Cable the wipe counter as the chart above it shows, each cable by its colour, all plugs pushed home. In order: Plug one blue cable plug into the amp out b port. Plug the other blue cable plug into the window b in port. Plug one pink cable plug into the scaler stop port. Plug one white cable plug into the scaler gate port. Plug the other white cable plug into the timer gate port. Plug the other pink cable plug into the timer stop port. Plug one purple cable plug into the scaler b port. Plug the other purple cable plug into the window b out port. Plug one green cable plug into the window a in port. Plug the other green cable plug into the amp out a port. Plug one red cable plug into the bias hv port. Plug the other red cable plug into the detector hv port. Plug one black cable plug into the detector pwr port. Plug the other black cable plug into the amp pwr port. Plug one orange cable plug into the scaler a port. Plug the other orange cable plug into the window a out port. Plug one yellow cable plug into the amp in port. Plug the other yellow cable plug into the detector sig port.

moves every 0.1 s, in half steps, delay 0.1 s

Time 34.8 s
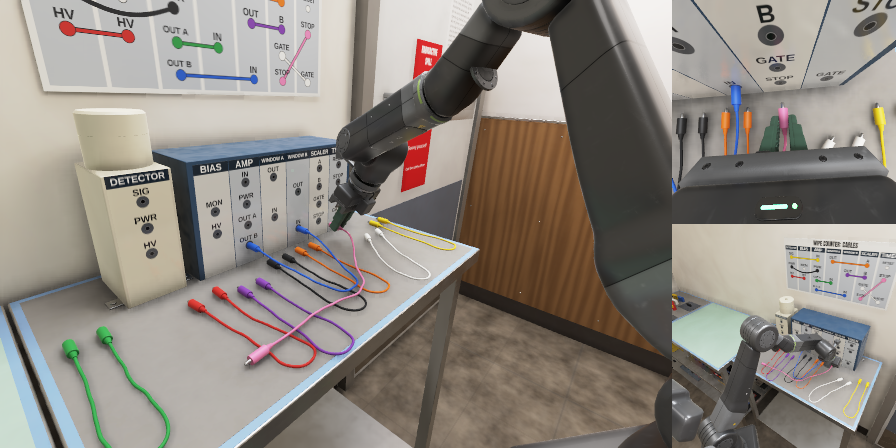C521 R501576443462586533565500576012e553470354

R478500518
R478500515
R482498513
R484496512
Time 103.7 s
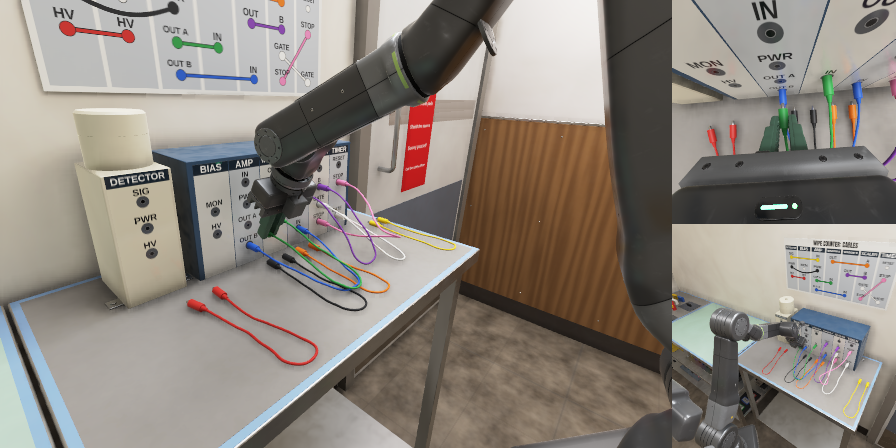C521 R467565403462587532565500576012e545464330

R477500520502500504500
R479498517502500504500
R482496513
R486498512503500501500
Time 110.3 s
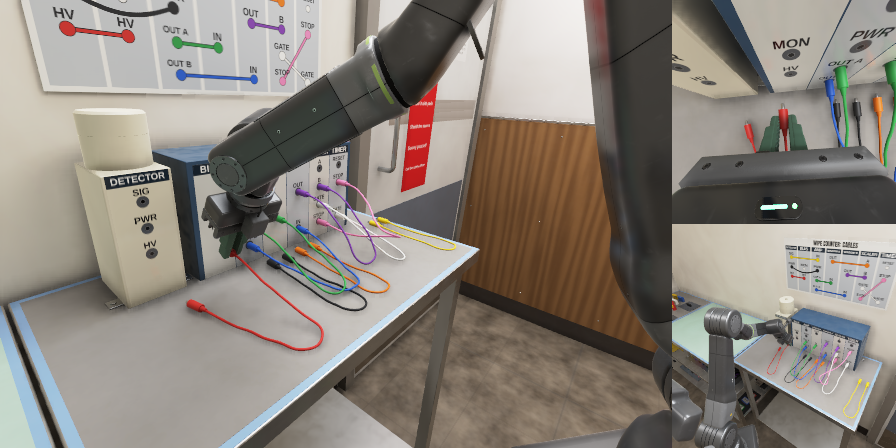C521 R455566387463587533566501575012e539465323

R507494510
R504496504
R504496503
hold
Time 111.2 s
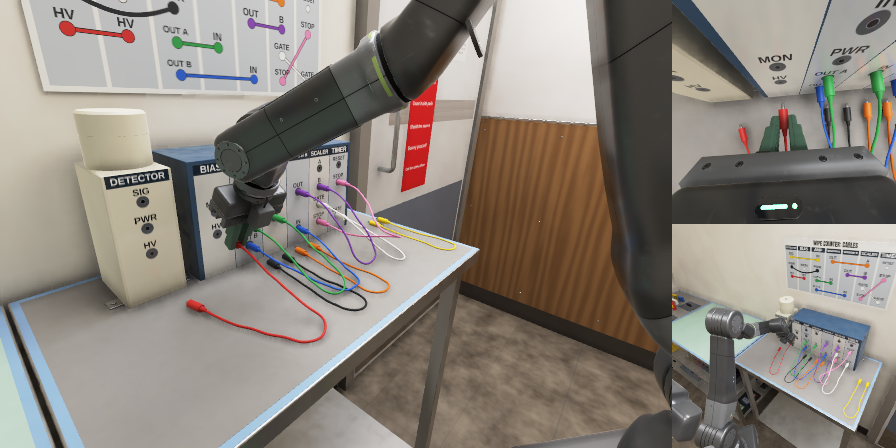C521 R455565391462587532566500575012e539465325

R479498517
R485498514
R488498512
R486498512501500502500
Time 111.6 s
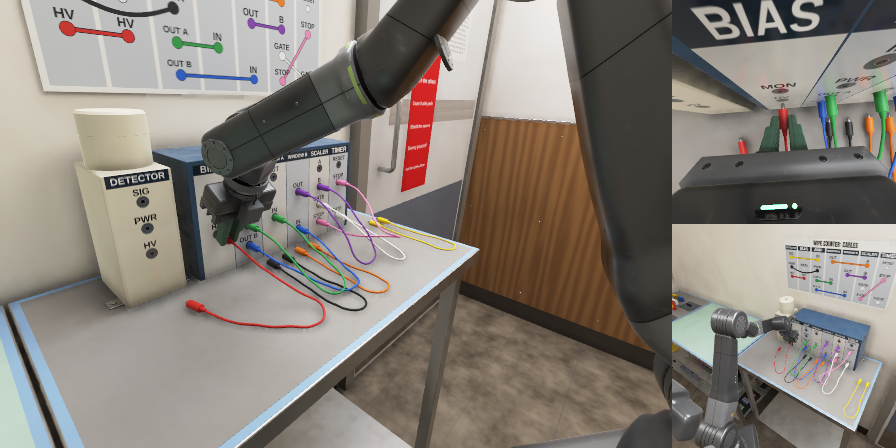C521 R450565395462587533565500576012e535468328

R484498512502502504500
R483496515
R485496514504500504500
R487496511
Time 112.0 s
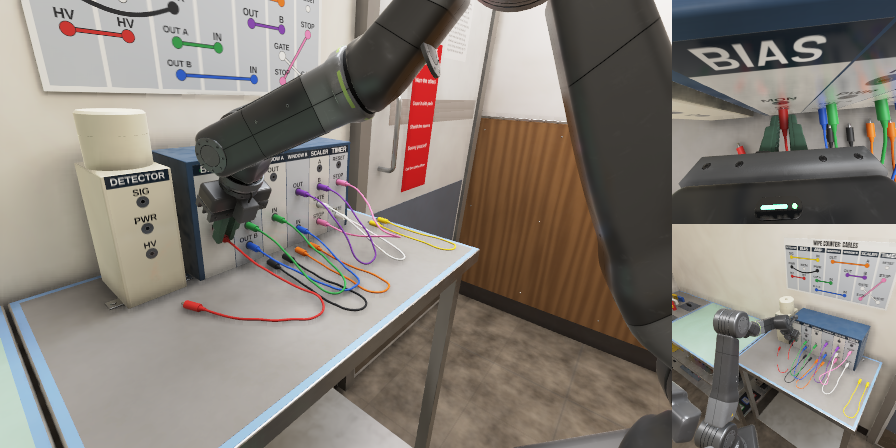C521 R448565397462587533566500575012e533470329

R489498510
R498498501501500502500
R506498495500500500500
R508498494
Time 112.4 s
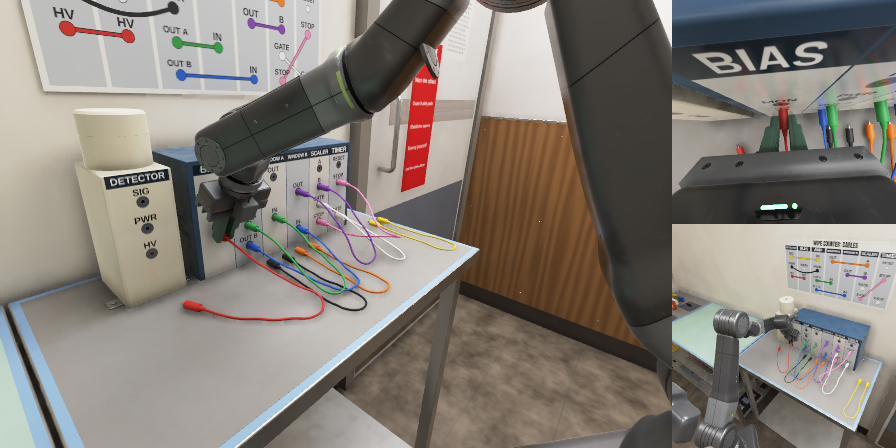C521 R448565397462586533565500576012e534469329

hold
hold
R506498495499500498516
hold
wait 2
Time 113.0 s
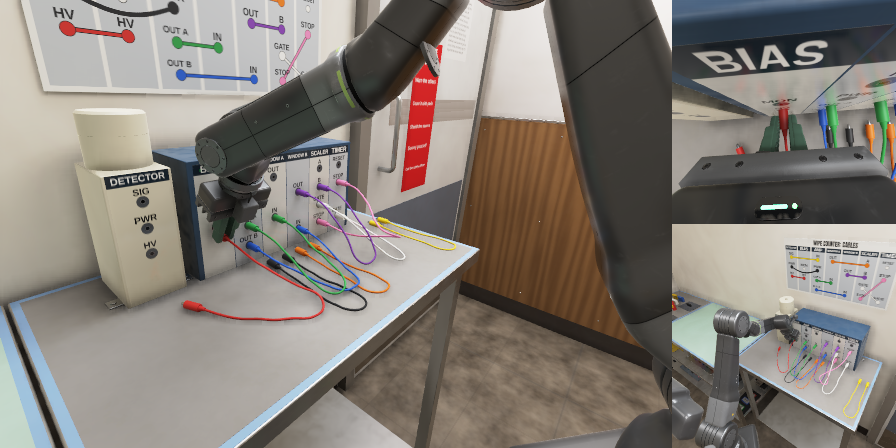C521 R448565397462586533565499576012e534469329

hold
hold
R507488492
R514470479498498501500
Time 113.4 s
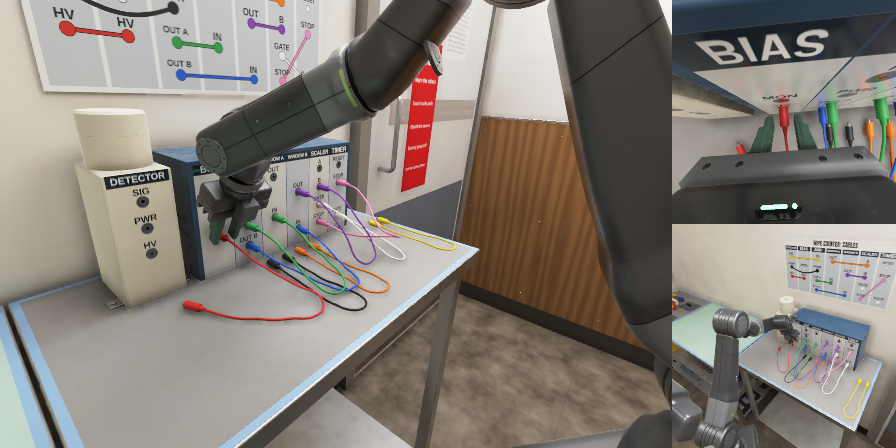C521 R448565396462587533565499576028e534469328

R511464454500492500500
R497476421500484500500
R483494403500478500500
R479510403500476500500
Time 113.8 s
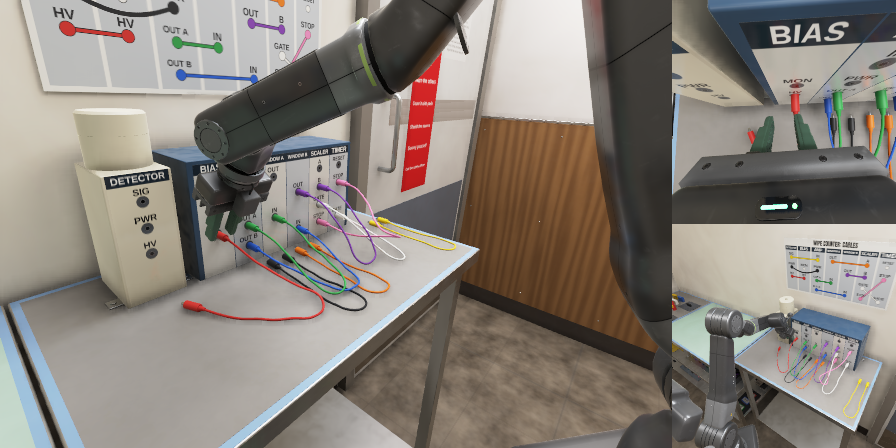C521 R449559386460587530560500580028e539464323

R482518424500480500500
R489514456500488500500
R496508479
R500504491498498501500
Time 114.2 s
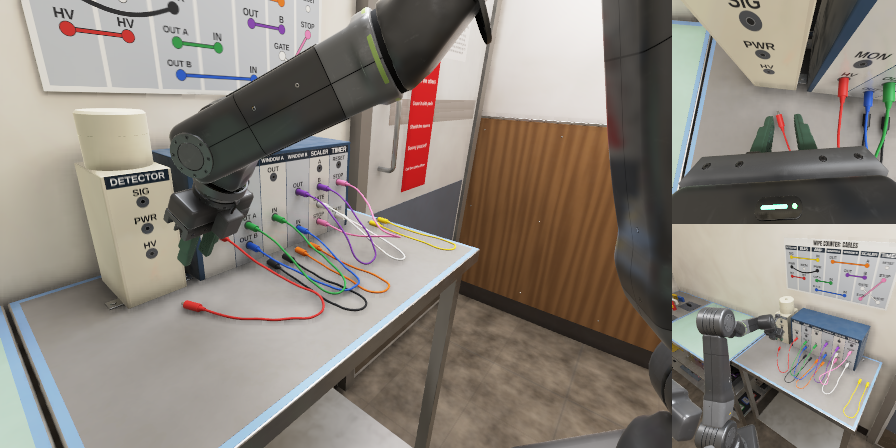C521 R445562371457587525549499587028e539463317

R502500495
hold
hold
R502498499
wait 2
R501516497501490502500
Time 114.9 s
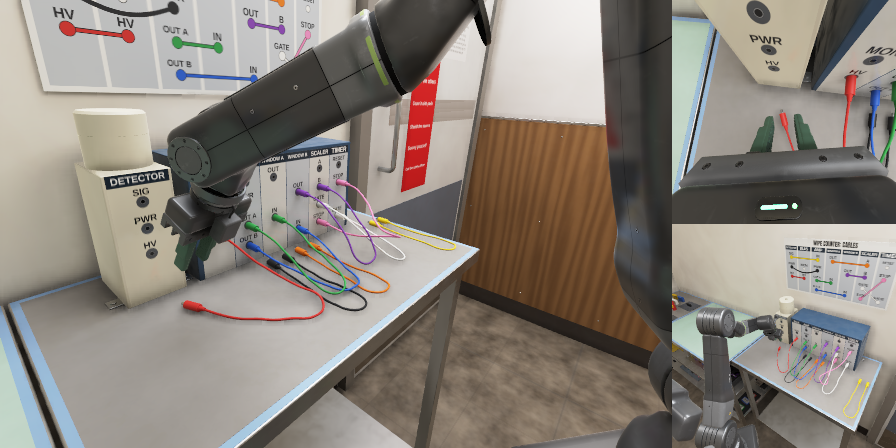C521 R444563369456587524548500588028e539464317

R498538496501482502500
R496564497500480500500
R496578497500480500500
R499572498500486500500
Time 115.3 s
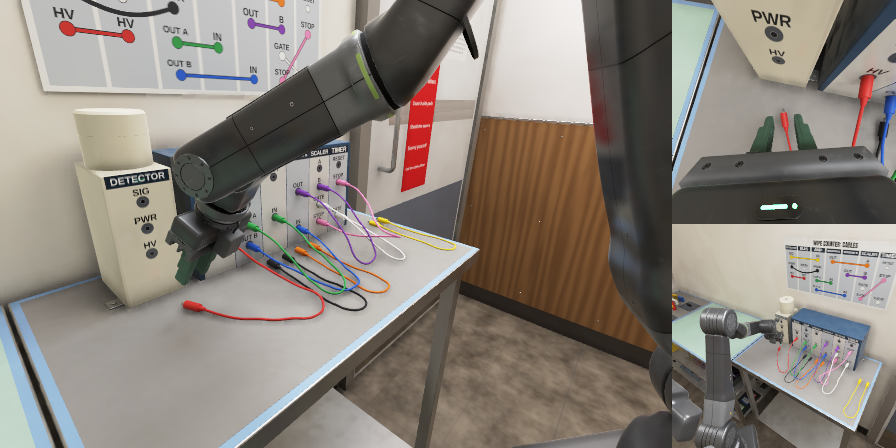C521 R444572369453586519538500592028e535466319

R502554499
R504530498
R504512498
hold
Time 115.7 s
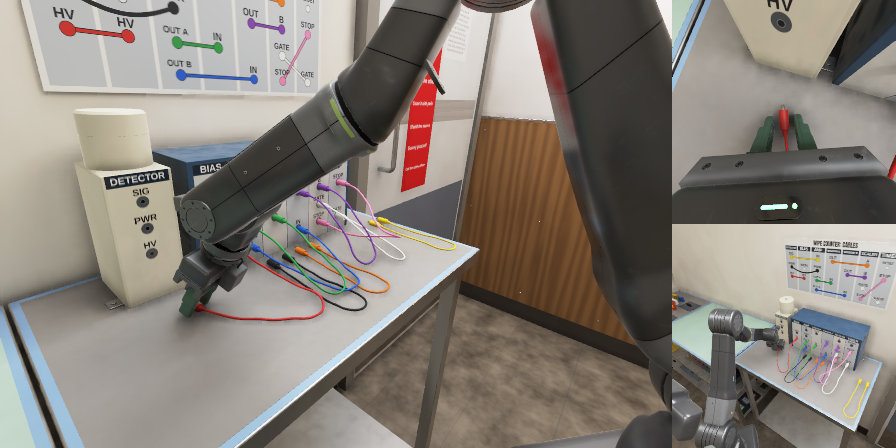C521 R443584369453587516532500595028e529471322

hold
R502500499500500500472
hold
hold
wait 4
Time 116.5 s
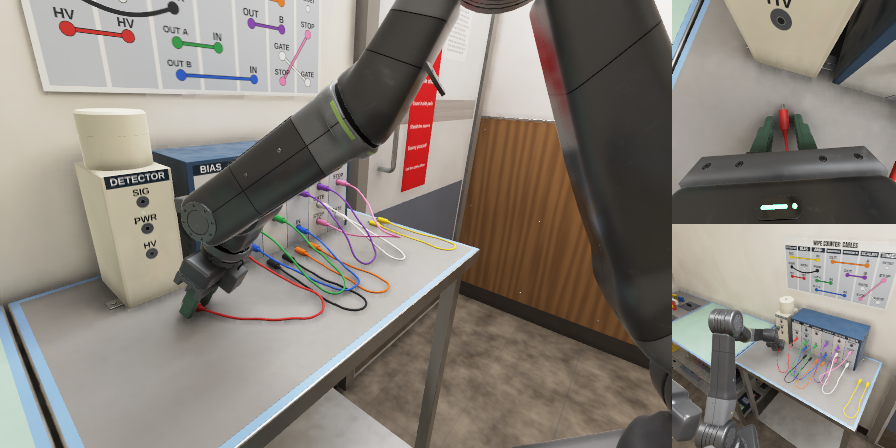C521 R443584369452586516532500595027e529471322

hold
hold
hold
R502478499500502500500
R499454498500504500500
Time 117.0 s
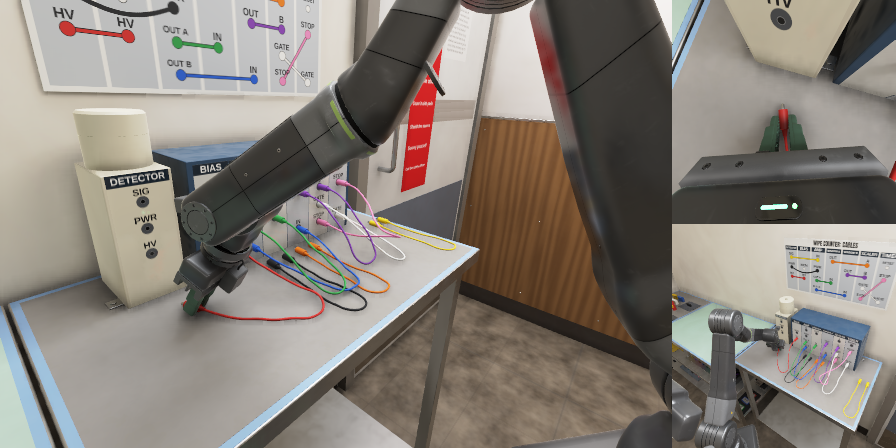C521 R443584369453586516532500595012e529471322

R494432496500512500500
R488426495500522500500
R484438495501528502500
R481460494501532502500
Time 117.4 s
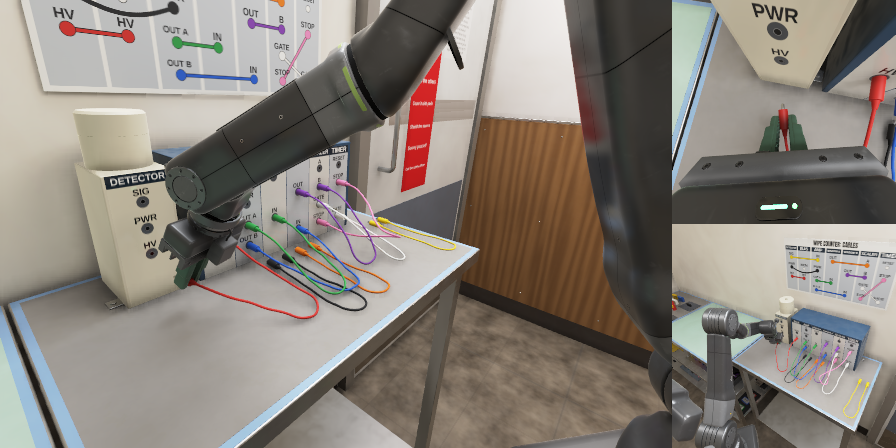C521 R441570368455586522544500590012e533467319

R479476495500532500500
R482484495502528499500
R489490496501518502500
R496494497501510502500
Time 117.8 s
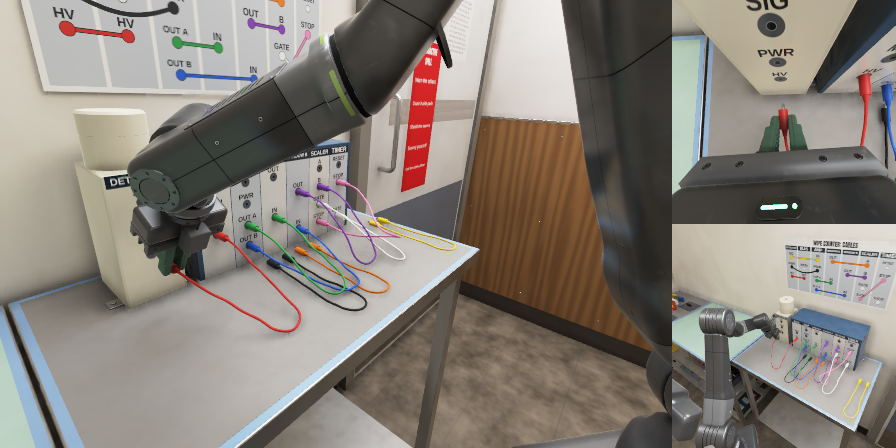C521 R437566368461586532562500578012e532468316

R500496500500506500500
hold
R501498497
hold
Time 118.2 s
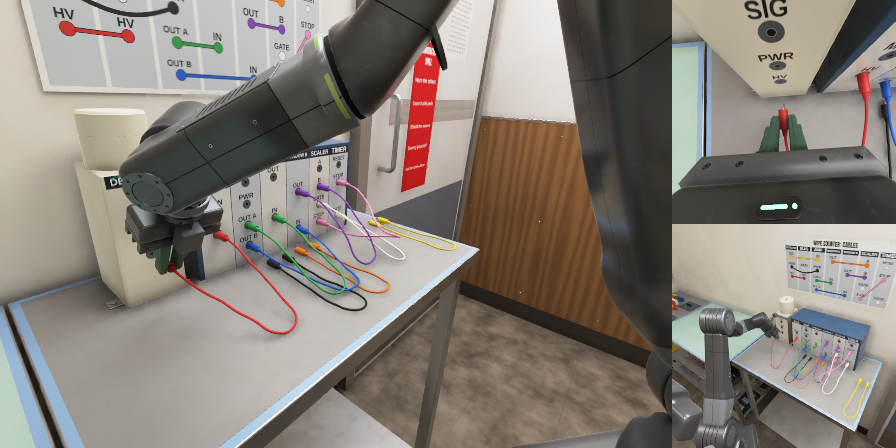C521 R436565368462586533565500576012e531468315

hold
hold
R491498509
R478498520500502500500
R478498522
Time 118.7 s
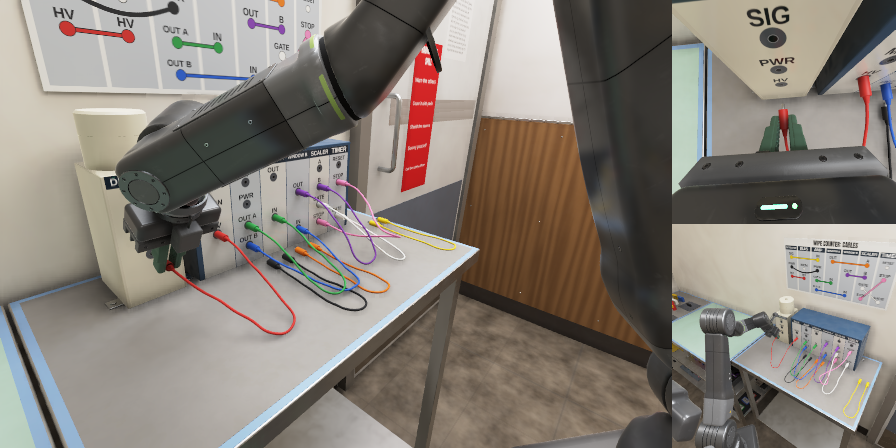C521 R434565369462586533565500576012e530469316

R482498518
R485496514501500502500
R484496512
R486498512502500504500
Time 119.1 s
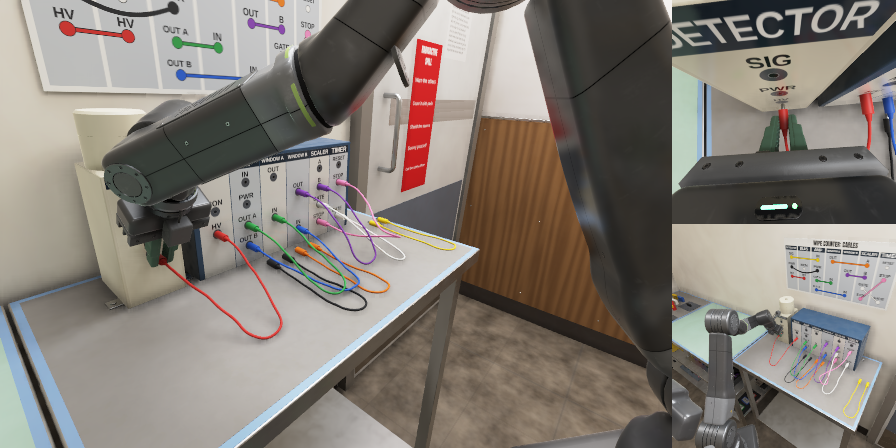C521 R430565373462586533566500575012e526472318

R485498514
R483498515504500503500
R481498516504500504500
hold
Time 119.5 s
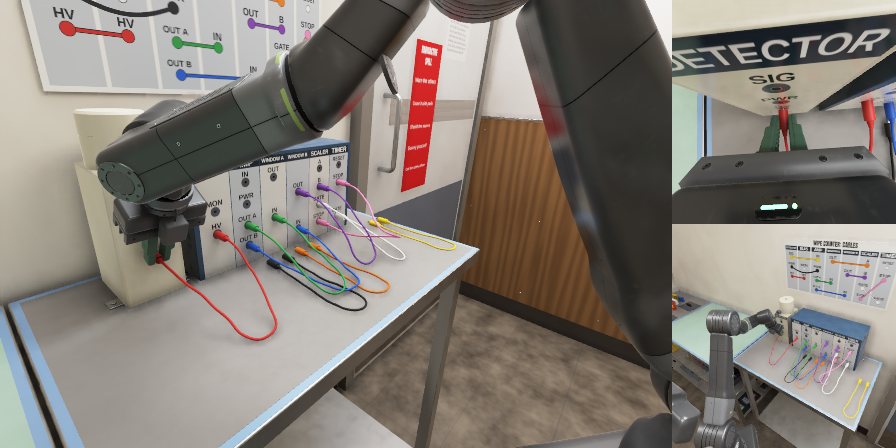C521 R428565374462586534566499575012e524474319

R489498510
R497498504501498502500
R505498497
R507498496500500500500
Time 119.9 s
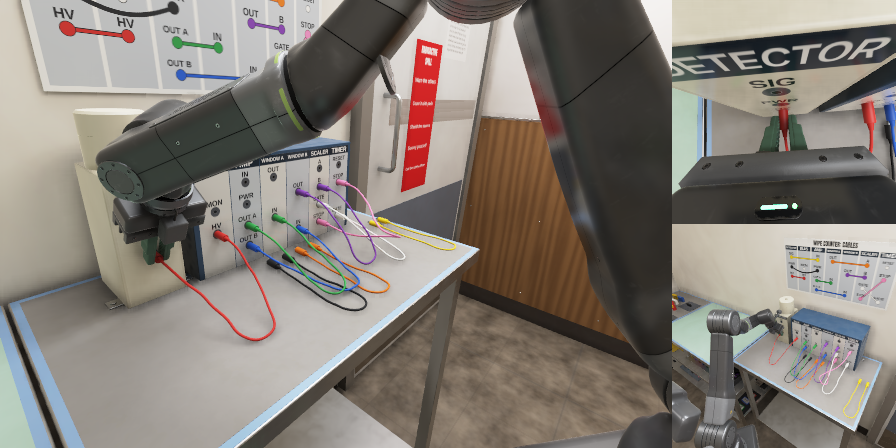C521 R428565375462586533565500576012e524474319

R507498496
hold
hold
R507498496500502500516
hold
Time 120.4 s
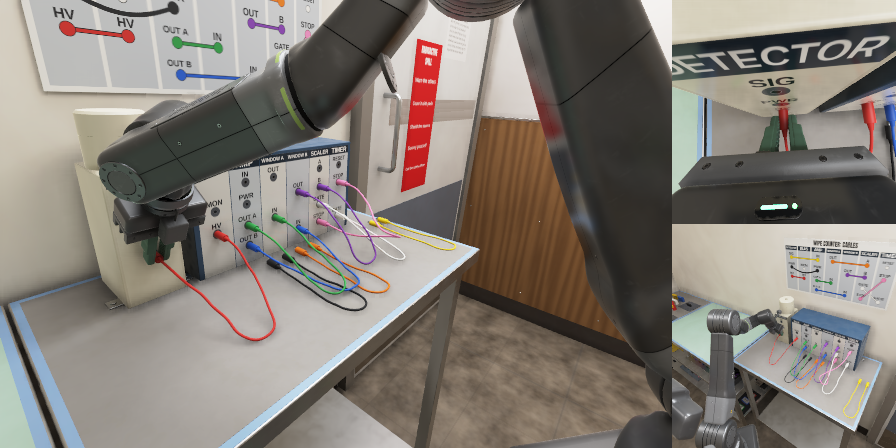C521 R428565375461586533565500576012e525473319

hold
hold
hold
hold
R507488496
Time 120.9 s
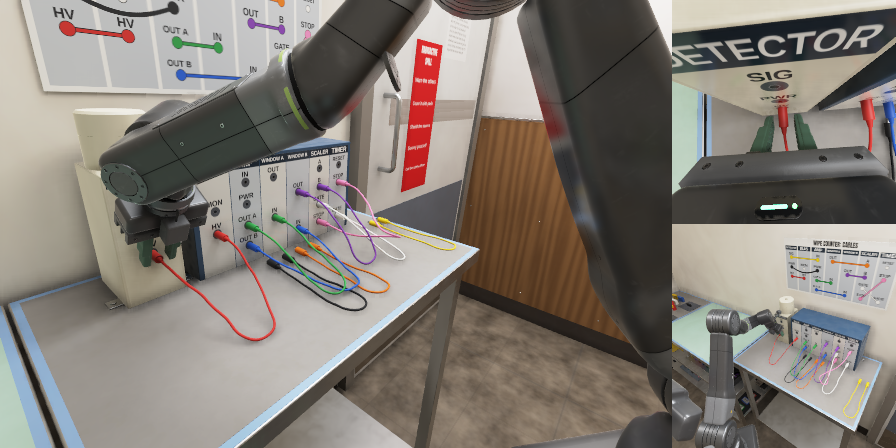C521 R429565374462586534566500575028e525473319

R518470491
R536460500500498500500
R557460525
R568464547500496500500
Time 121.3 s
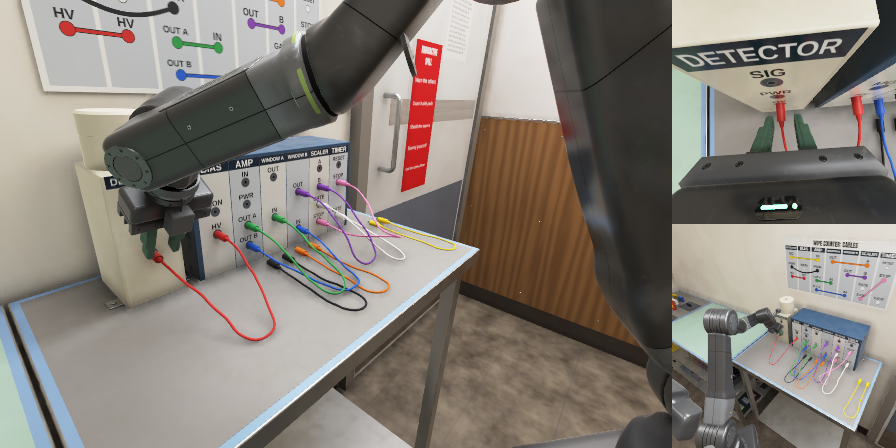C521 R432560374462586533565500576028e529469318

R570470557
R570478561500496500500
R571486563499496498500
R574500564499496498500
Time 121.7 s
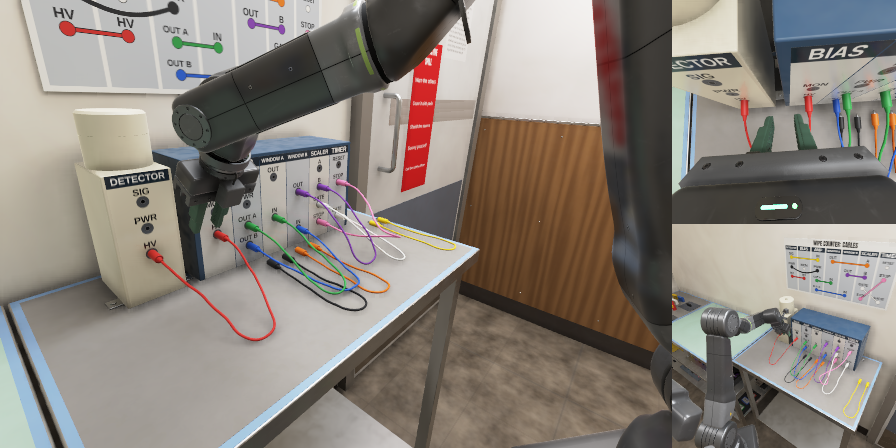C521 R447554386460586532563500578028e540464321

R571514563
R566526557500498500500
R560536549500496500500
R545534538
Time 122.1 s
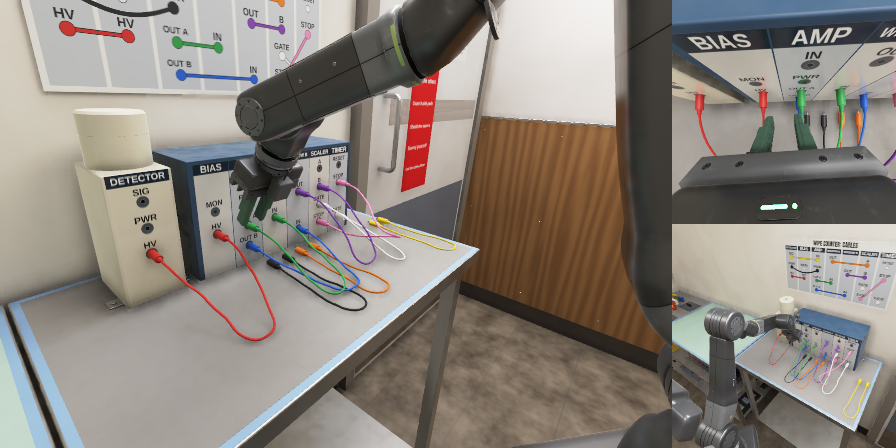C521 R463557400460586530561500579028e546462327

R527524522
R513514509
R508506503
hold
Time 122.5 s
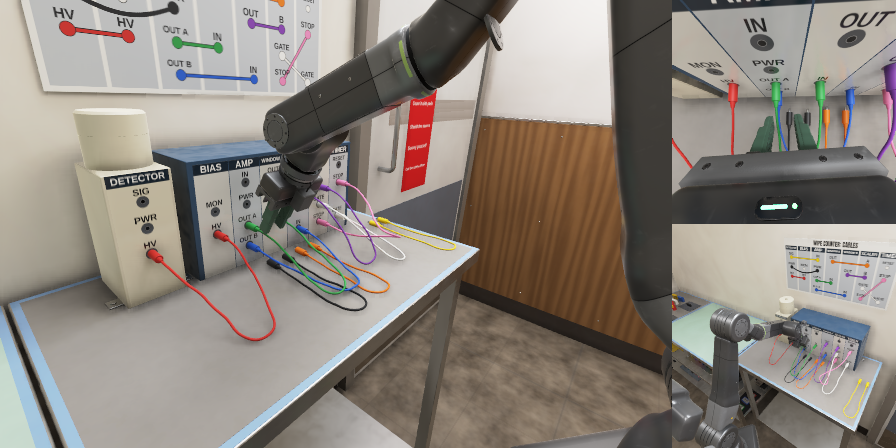C521 R469563406460586530560500580028e547463331

R502498499
hold
R502500499
hold
hold
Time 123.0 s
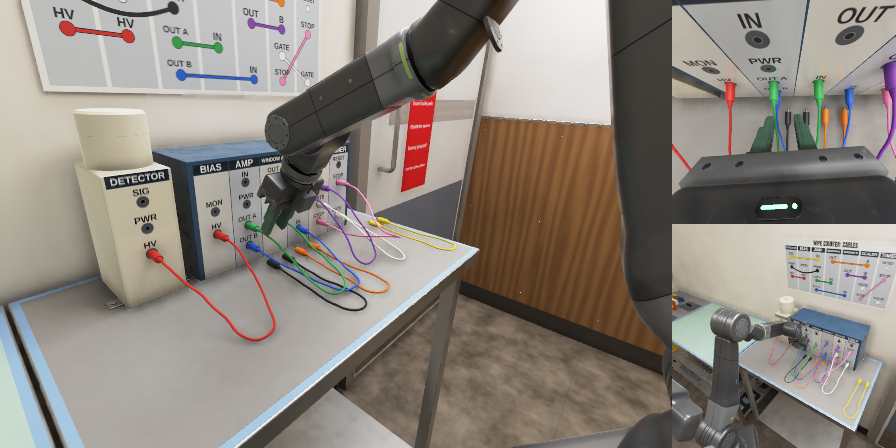C521 R470563406460586530560500580028e547463331

hold
R509506518500498500495
R516520537500496500500
R514550529
R504572507
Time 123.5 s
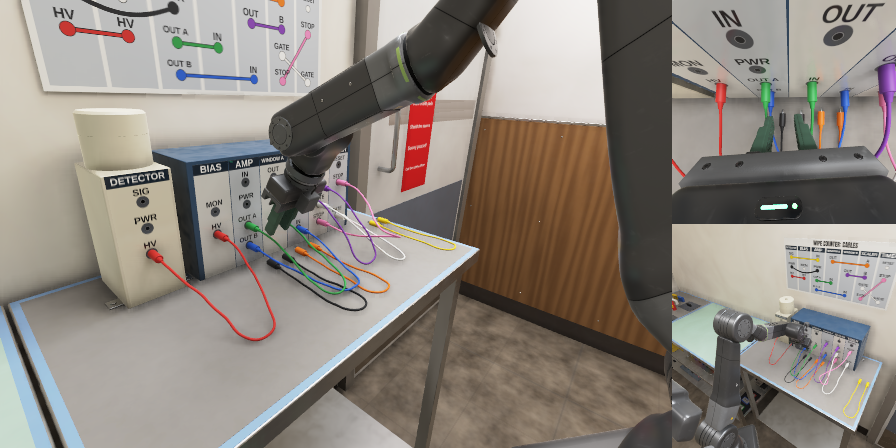C521 R471566410460587529559500581028e546464334

R491562487
R486544476
R490536480
R497534490
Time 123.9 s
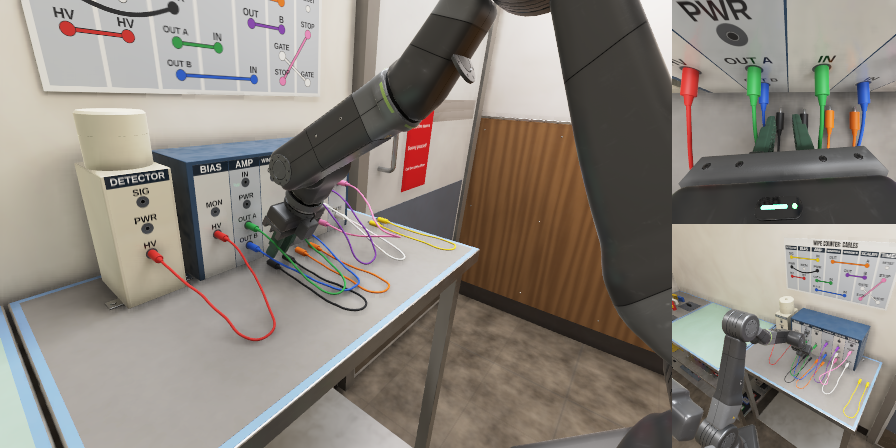C521 R470579409459587529559500581023e540469338

R500524496
R501512497
hold
hold
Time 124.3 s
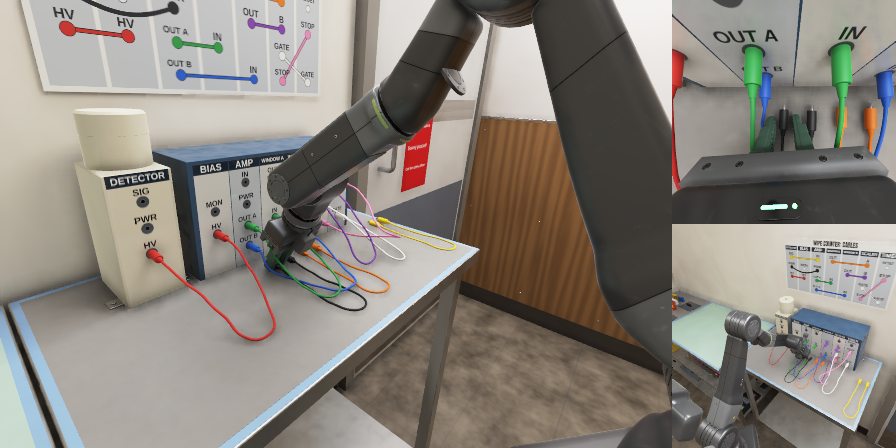C521 R469584408459587529559500581023e537471339

R502498499500500500477
hold
hold
hold
hold
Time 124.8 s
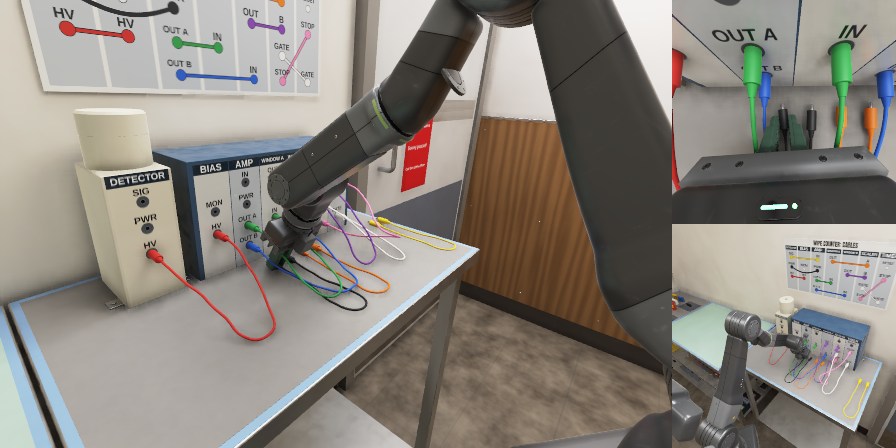C521 R469584408459587529559500581012e537471339

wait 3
R510480511
R519458520
R521432503
R518416478
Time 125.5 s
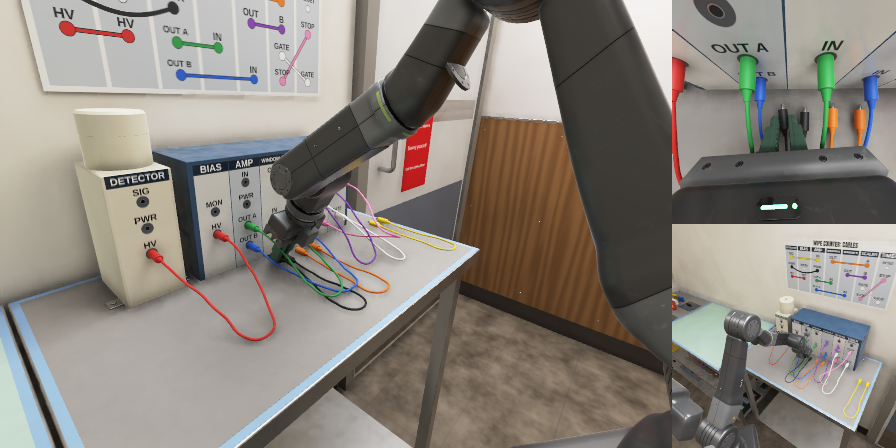C521 R471580410459587529559500581012e540469339

R521412452502502499500
R524420437
R520424428500502500500
R510426426
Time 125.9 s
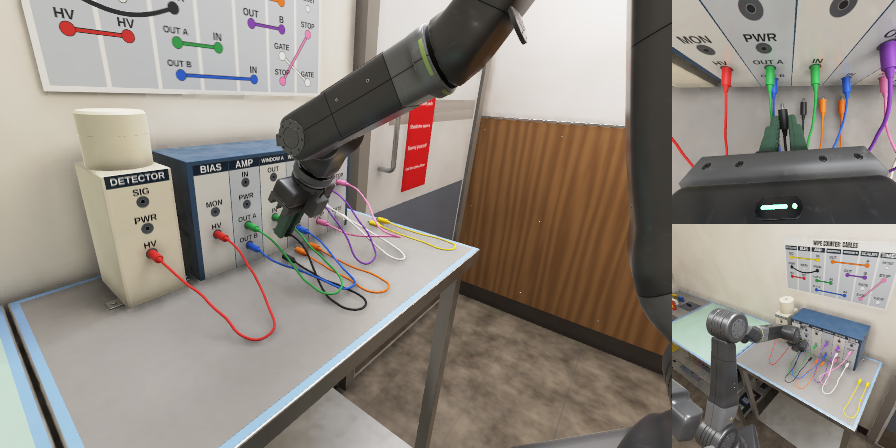C521 R476562401460586530559499580012e552460328

R500428424500502500500
R491430424500504500500
R480432423
R469434424498502501500
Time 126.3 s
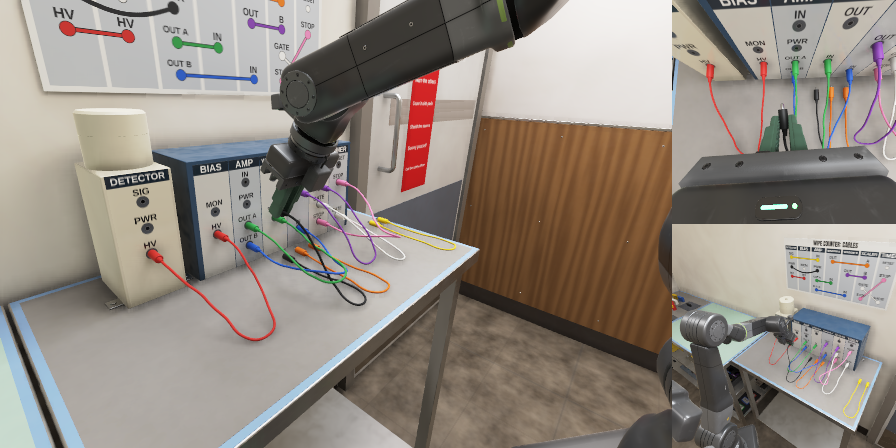C521 R476546385460586531561499579012e563454315

R450444431500502500500
R433460442500504500500
R414488462
R404512483498502501500
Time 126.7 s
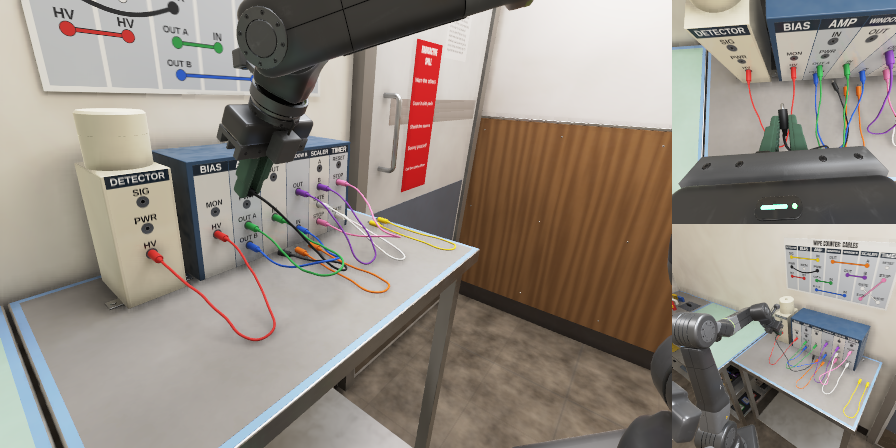C521 R465534370461586532563499577012e564453310

R408538494500502500500
R420556495500502500500
R433568495501502502500
R447568497
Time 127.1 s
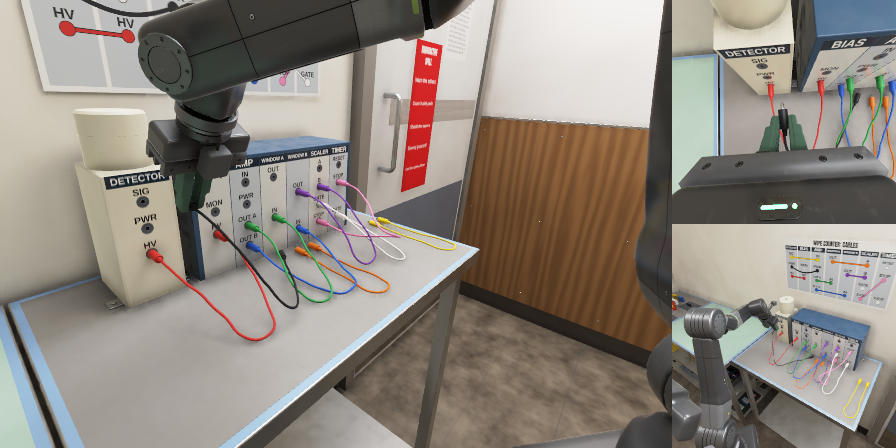C521 R445542368463587532565499576012e546459313

R468548498
R486524498
R497510499
R501504497
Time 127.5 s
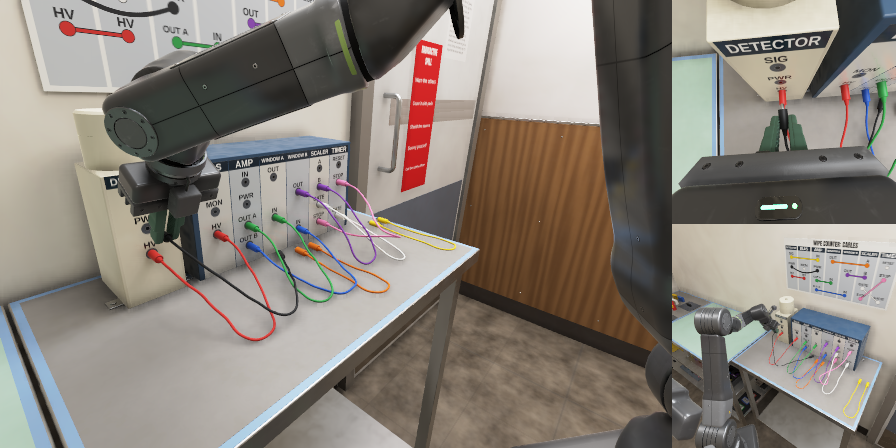C521 R436553367462586533565500576012e536465314

R501502497
hold
R502498499
hold
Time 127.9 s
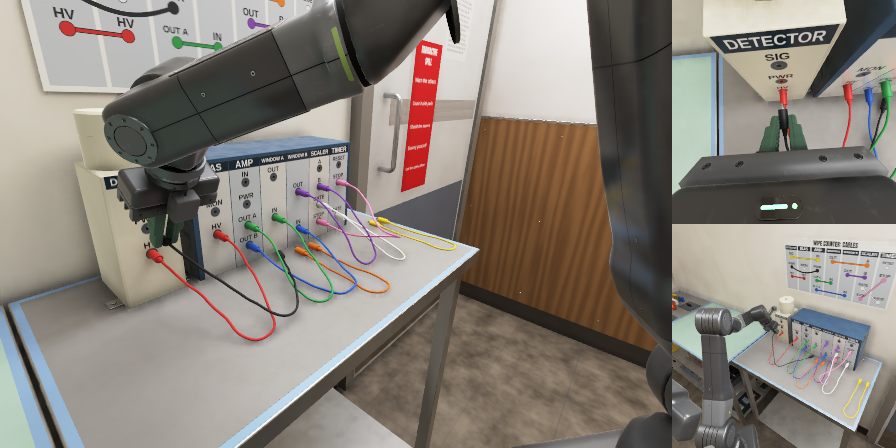C521 R436554367462586533565500576012e535465314

hold
R491498509498502501500
R480498519
R478498522
R481496521
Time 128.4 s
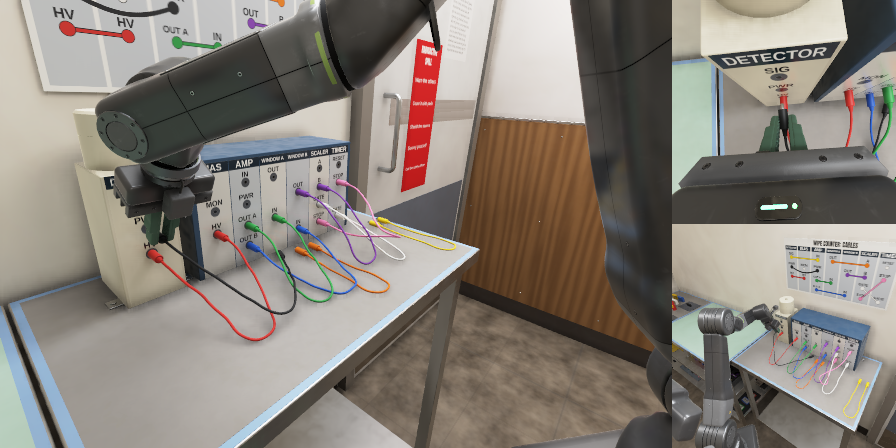C521 R433554370462587532566500575012e533467315

R485498514
R486498512
R486496512503500501500
R485498514504500504500
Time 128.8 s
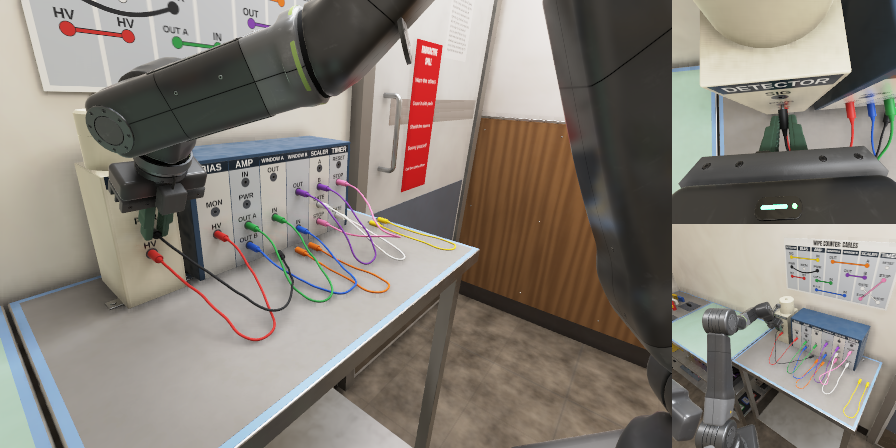C521 R429554374462587532566500575012e529469318

R485498514
R486498512
hold
R489498510
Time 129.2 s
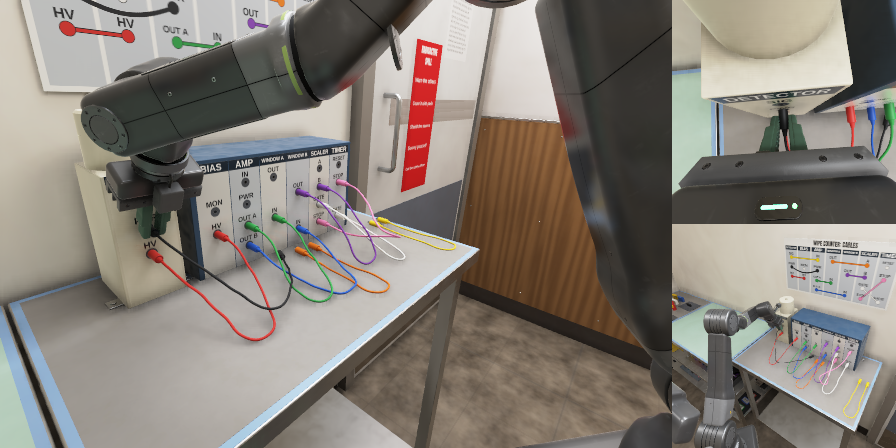C521 R428554374463587533566500575012e527471318

R497498504502500504500
R504498496501500502500
R506498495
hold
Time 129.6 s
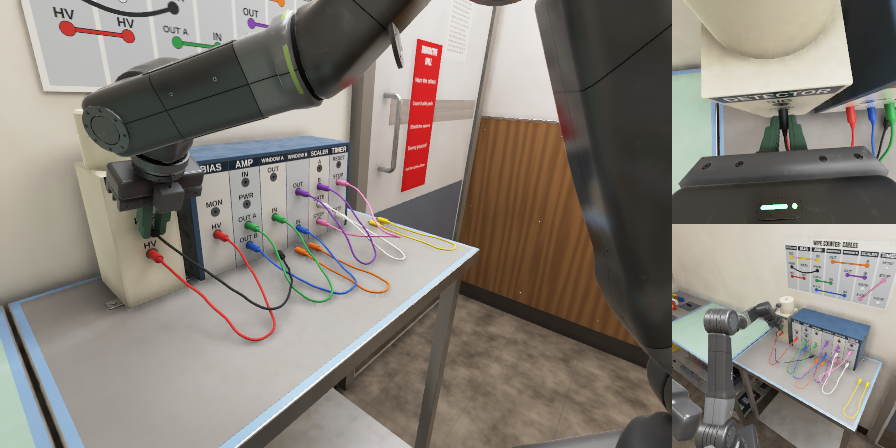C521 R428554374462587533566500575012e528470318

hold
R505498497499500498516
hold
hold
hold
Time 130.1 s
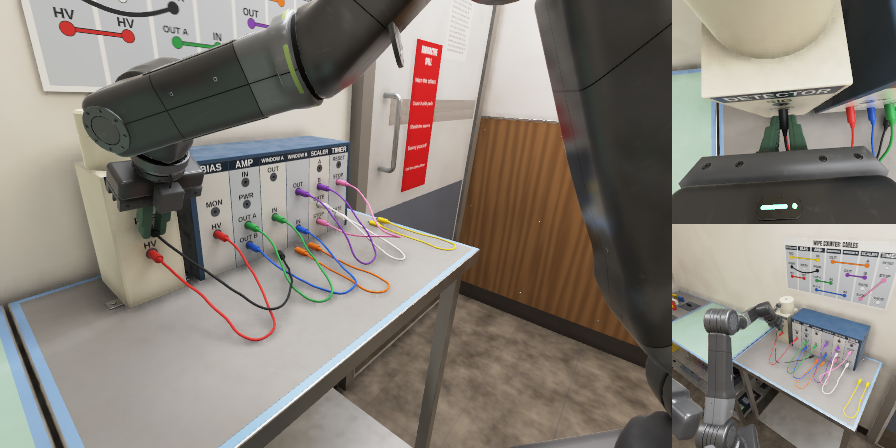C521 R428554374462587533566500575012e528470318

hold
hold
R509488496
R520472490
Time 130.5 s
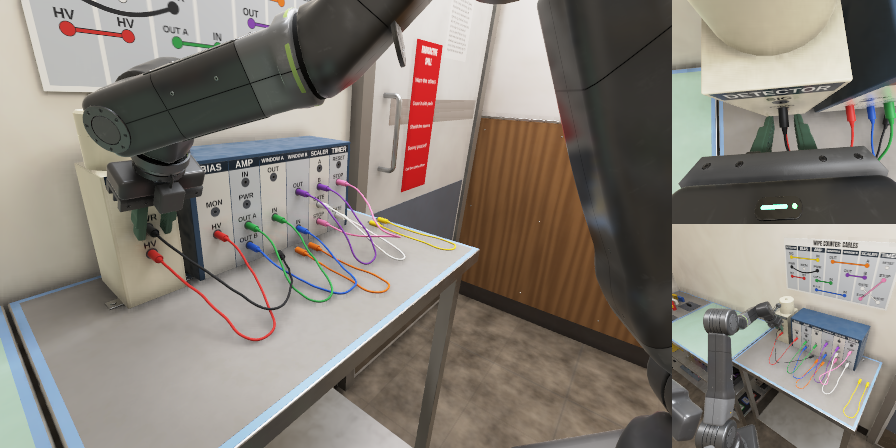C521 R428554374463587533566500575028e528470318

R537462502501502502500
R557464530501506502500
R569472553500506500500
R571478563499506498500
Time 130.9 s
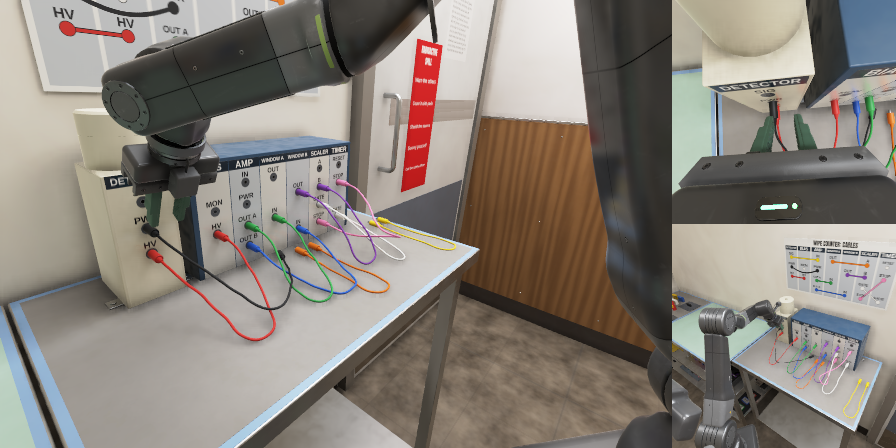C521 R436547376463586534567500574028e535465317

R572486565500508500500
R573494566500508500500
R573504566500508500500
R570518564500508500500
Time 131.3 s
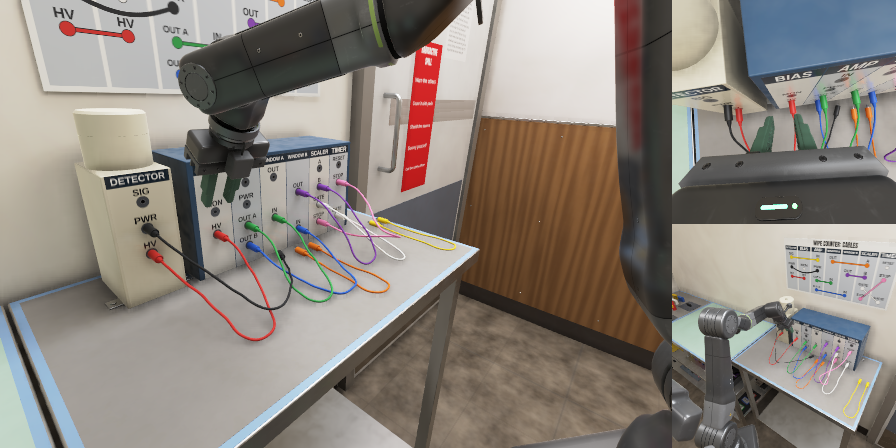C521 R452544391465587535571500571028e544462321

R566532561500508500500
R562544557500506500500
R556554550502506499500
R548558543502506499500
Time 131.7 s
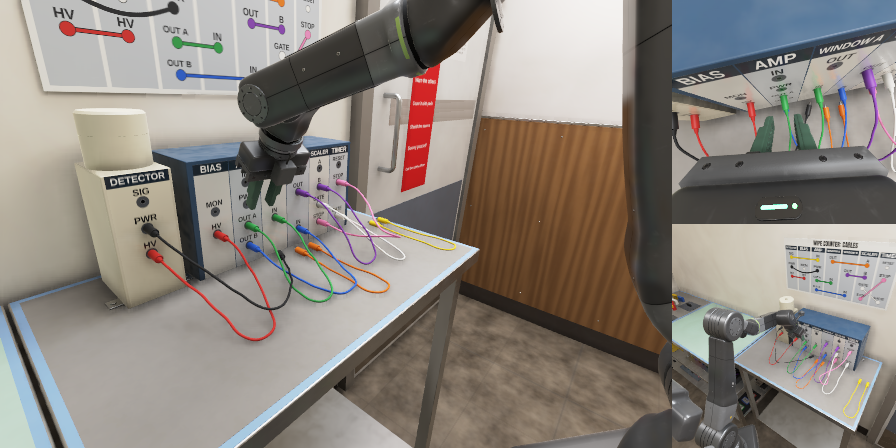C521 R466551405466587537575501567028e548461327

R536548531
R522530518500502500500
R512514507
R508506503
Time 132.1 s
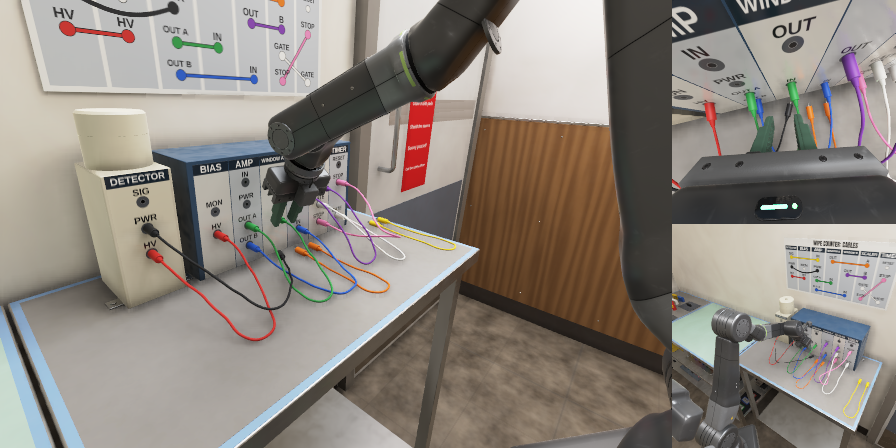C521 R474562412468587538576500565028e547463332

hold
R502500499
hold
hold
hold
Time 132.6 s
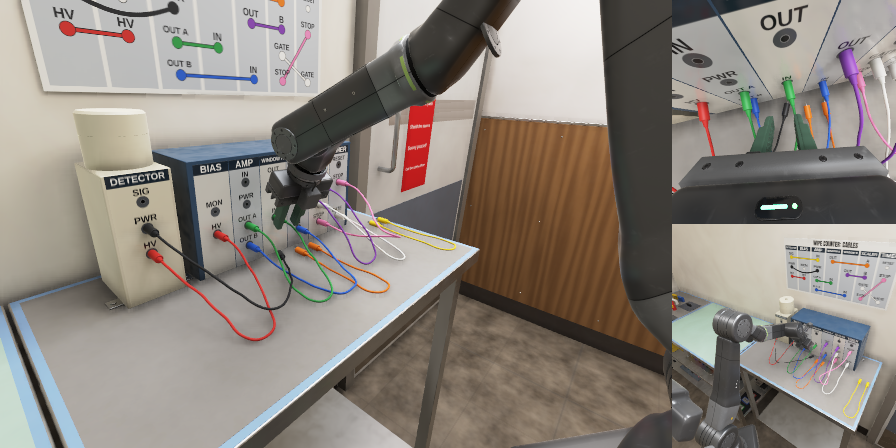C521 R475563413468587538577500564028e547463333

R495498498506506504497
R490504498511514508495
R487522497513516509500
R486540498513514509500
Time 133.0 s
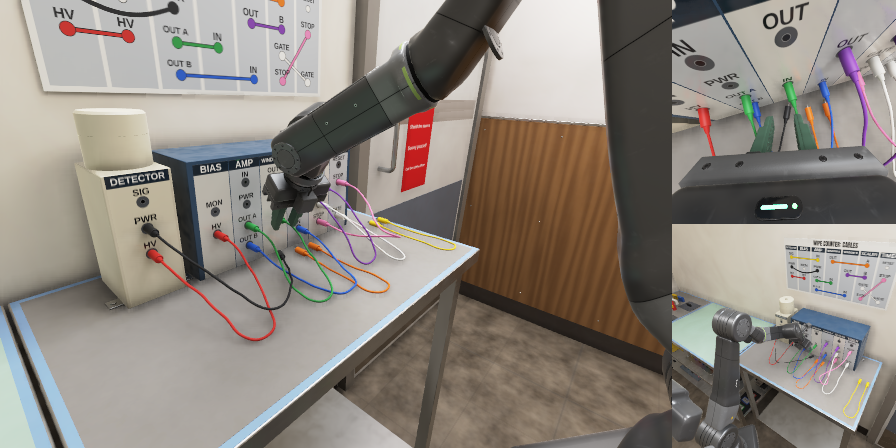C521 R473564413468583545581500559023e546464332

R489562496508508507500
R496572502
R503552519
R503526532
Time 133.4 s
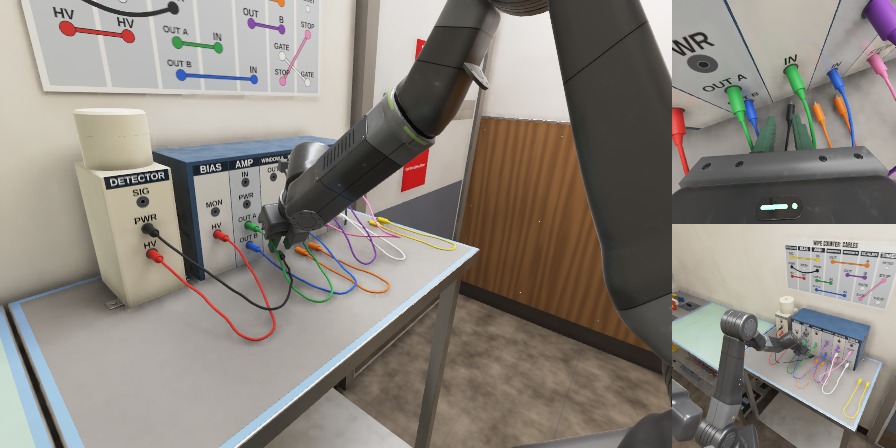C521 R471578414467580550584500555023e539469336

R503520525
R502526508
R502520499
R502510499
